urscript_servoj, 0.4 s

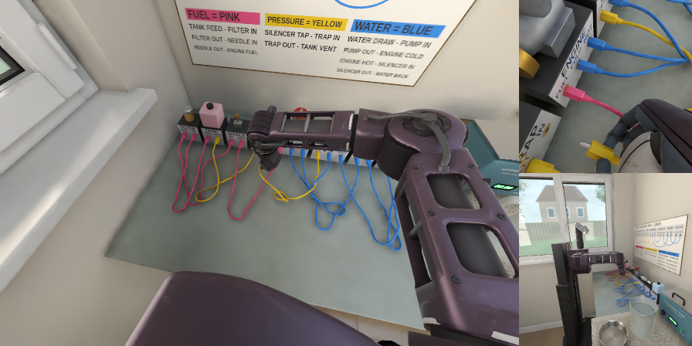R joints 90 -4 -107 87 -105 72 13, 469 169 54, 28 62 -73, 6 -77 -63, 1, tips 14 30 90, 16 49 91, 5 38 53, -9 37 47, -18 36 42. Torso joints 637. Base. Head 23 56. Camera 116 27 526, 51 22 -83, 39 -92 0
servoj([1.5729, -0.0728, -1.8742, 1.5177, -1.8333, 1.2567, 0.2353])
rq_move(252)
set_thumb([0.014, 0.030, 0.090])
set_index([0.016, 0.049, 0.091])
set_middle([0.005, 0.038, 0.053])
set_ring([-0.009, 0.037, 0.047])
set_little([-0.018, 0.036, 0.042])
set_torso([0.637])
set_base([0.000, 0.000, 0.0000])
set_head([0.3989, 0.9797])

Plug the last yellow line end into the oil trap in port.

servoj([1.4094, -0.0382, -1.7611, 1.4394, -1.9756, 1.2819, 0.0780])
rq_move(255)
set_thumb([0.019, 0.051, 0.076])
set_index([0.020, 0.030, 0.077])
set_ring([-0.009, 0.037, 0.046])
set_little([-0.018, 0.035, 0.043])
set_torso([0.638])
set_base([0.000, 0.000, -0.0002])
